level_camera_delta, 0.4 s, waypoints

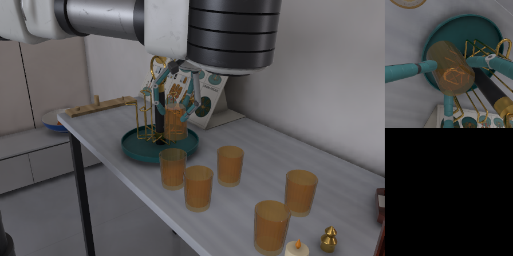R -35 343 856, -18 95 25, -56 -31 77, 50, tips 0 -26 198, 30 18 199, -29 16 199. Base. Camera 482, 0 41 91, 100 -1 0

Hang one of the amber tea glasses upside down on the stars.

R500500500500500500504t500498500i501501500m498502500 B500500500
